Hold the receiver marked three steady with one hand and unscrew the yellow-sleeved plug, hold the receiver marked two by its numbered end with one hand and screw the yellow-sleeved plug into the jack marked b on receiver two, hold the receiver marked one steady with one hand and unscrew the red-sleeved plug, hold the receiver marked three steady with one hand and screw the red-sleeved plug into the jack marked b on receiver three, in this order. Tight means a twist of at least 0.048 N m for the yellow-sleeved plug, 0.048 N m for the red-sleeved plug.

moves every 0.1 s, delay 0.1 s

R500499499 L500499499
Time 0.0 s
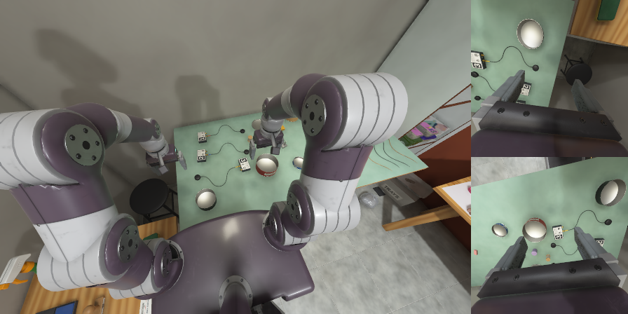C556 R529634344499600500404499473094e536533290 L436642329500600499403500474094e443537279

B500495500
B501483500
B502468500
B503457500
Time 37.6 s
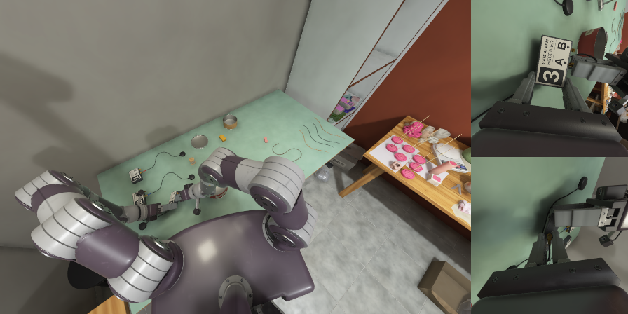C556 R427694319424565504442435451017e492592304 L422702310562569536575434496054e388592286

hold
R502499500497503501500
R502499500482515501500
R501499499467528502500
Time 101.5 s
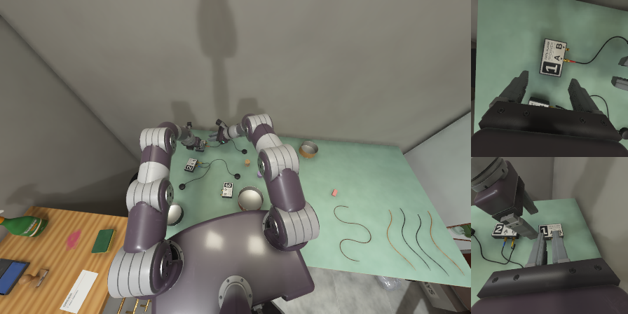C556 R460679405419554522515482597015e521598346 L442695399505593536599500485080e442593326

hold
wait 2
R499499499 L499499498
hold
hold
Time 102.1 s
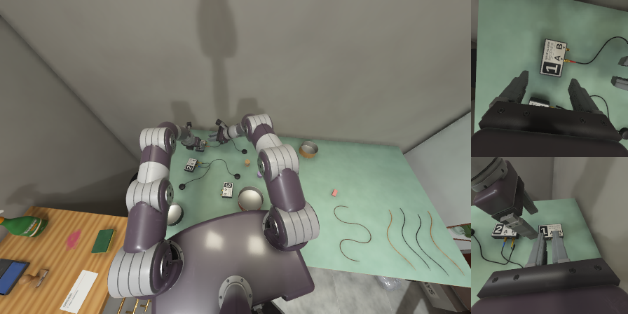C556 R460679406419554522515482597015e520598346 L442695399505593536599500485080e441593326

hold
L502507500
L503516502
L502520503
L501520504500500500492
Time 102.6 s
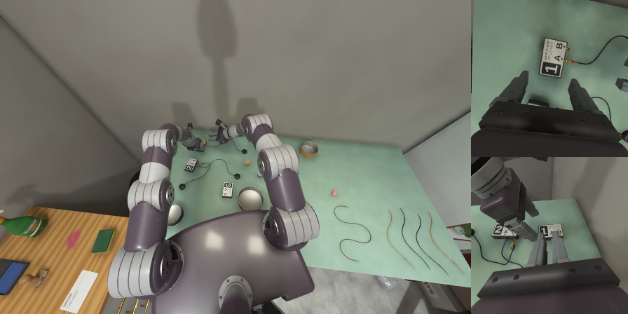C556 R460679406419554522515482597015e520598346 L442698400505593536599500485080e442597327

L501519504
L501516503
R500498498 L501511502
L501506501501500500460
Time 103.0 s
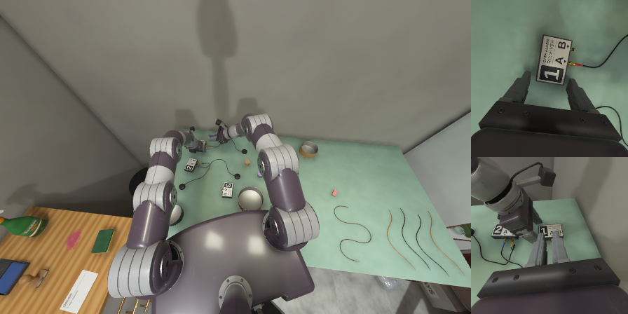C556 R460679405419554522515482597015e520598346 L443707402505593535599500485072e442608328

L500502499501501500460
L499501498500500500490
L499501498500500500490
L500500498500500499490
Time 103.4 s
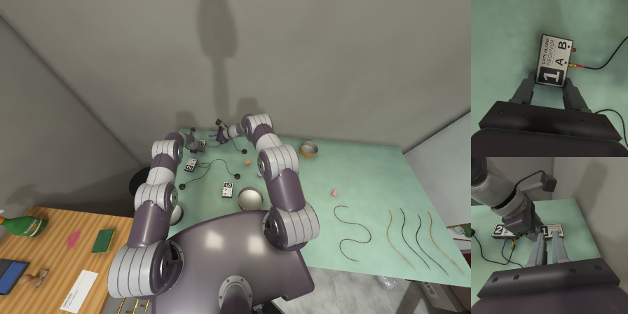C556 R460679406419554522515482597015e520598346 L443709403506593536599500485054e442610328

L500497498501500493500
R499500499 L500493498502500487500
R493501501501499502500 L500490498504501482500
R486503502501499504500 L500489499505502478500
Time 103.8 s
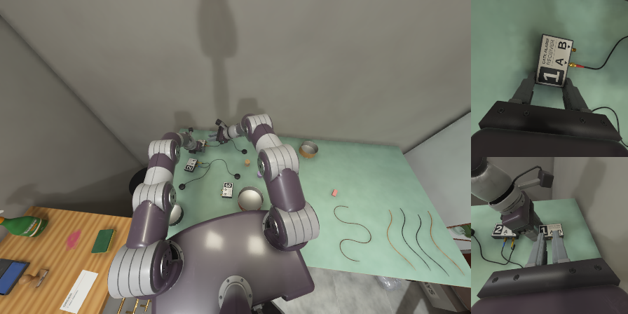C556 R460679405419554522515482597015e520598346 L443708402515592537598490485054e439609327

R483506503501500504500 L500490500505503477500
R483508504501500504500 L500491500505503478500
R487510504 L500492499505502483500
R492511503500500501500 L500494499503501489500
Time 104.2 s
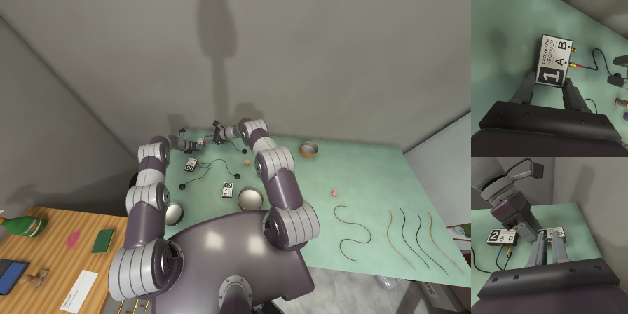C556 R453682408416549522514482597015e518606347 L444704403544580541590461481054e429613326

R496509501500500501500 L501496499502501495500
R498505500
hold
R500500499
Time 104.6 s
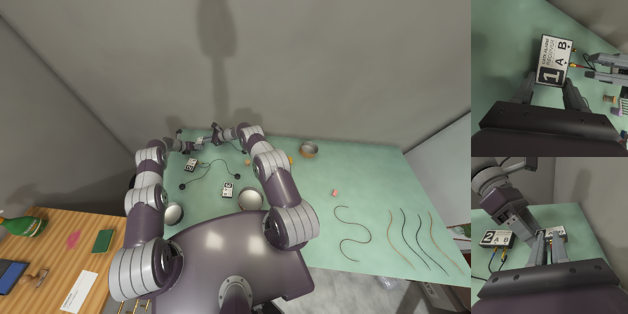C556 R451686409415548521514482597015e517613347 L444703403552574543585453478054e426617325

hold
hold
hold
R501502499496503501497
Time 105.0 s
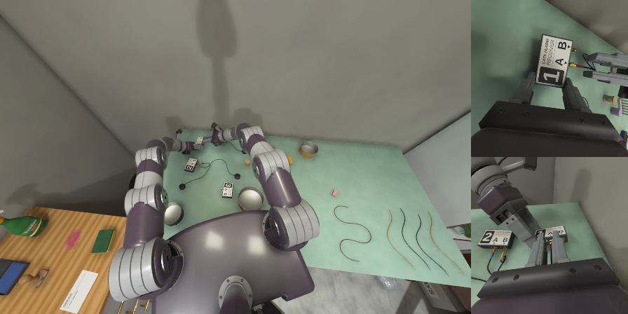C556 R451687409415548521514482597015e516613347 L444703403552574543585453478054e426617325

R502507500492505503497
R502510500489507504500
R502512500487508504500
R500510501487508504500
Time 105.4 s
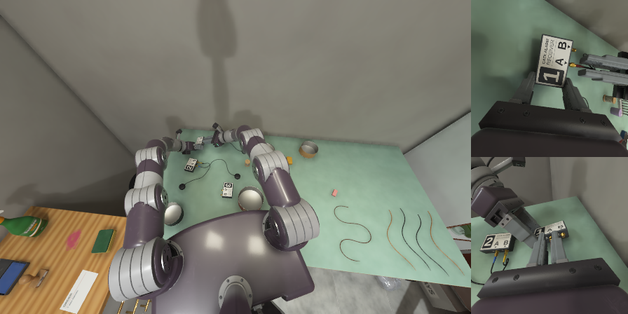C556 R451690410415547522523496597012e517617347 L444703403552574543585453478054e426617325

R499507500487508504500
R497505500487509504500
R496503500487508504500
R497502499490506503500
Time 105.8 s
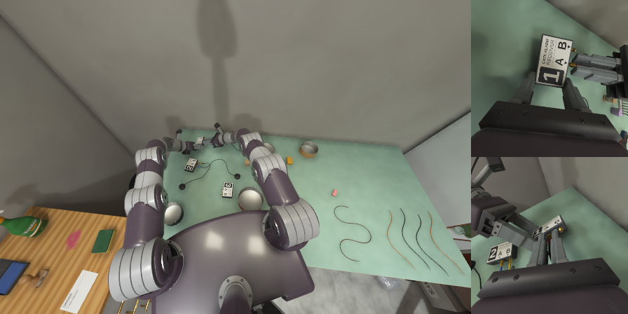C556 R450694410414547523534518592012e516622347 L444703403552574543585453478054e426617325

R498500499494504502500
hold
hold
hold
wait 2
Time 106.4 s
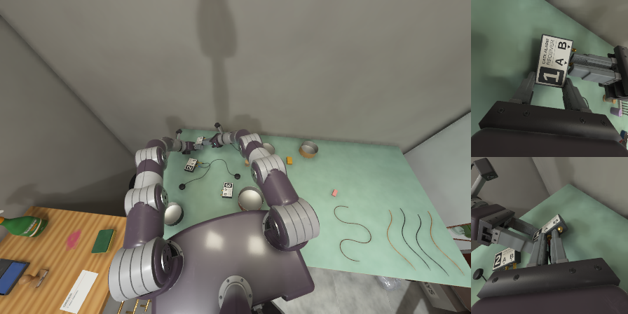C556 R449695411414546523538526589012e516623347 L444703403552574543585453478054e426617325

hold
R501499498
hold
hold
R501498498
R502498497500499500488
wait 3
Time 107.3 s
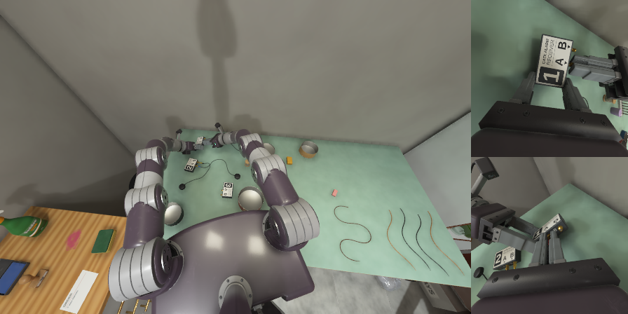C556 R449694410414546522537526589007e516623347 L444703403552574543585453478054e426617325

R500498499503499499500
R500498499517491495500
R501498498533482492500
R501499498541477490500
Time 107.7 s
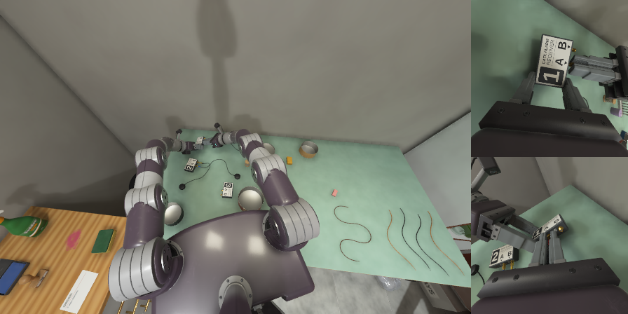C556 R449694411414547522533515593007e516623347 L444703403552573544585453478054e426617325

R501499498541477489500
R501499498541477489500
R500498498542477489500
R500498498542478489500
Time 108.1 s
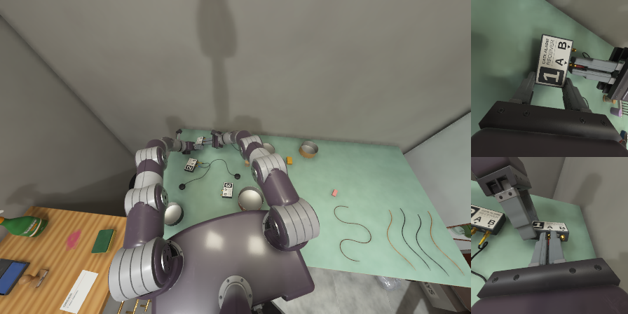C556 R449695411414546522497452588007e517626345 L444703403552574543585453478054e426617325

R501498498541477489500
R501499498541477489500
R501499498541477489500
R501499498541478489500
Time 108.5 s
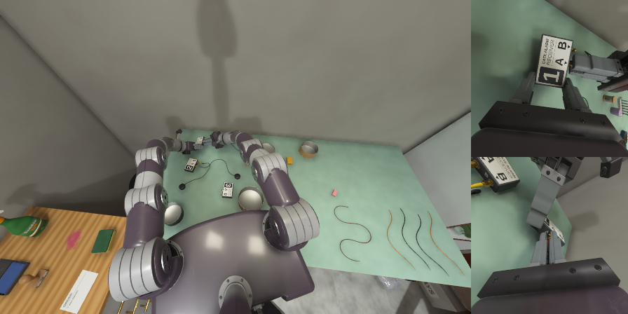C556 R449694411414546522463414535007e517628343 L444703403552574543585453478054e427617325

R500499498541478490500e501506498 Le500503499
R500498498541477489500e500501502
R501499498539479489500e500502500
R501500497524487494500
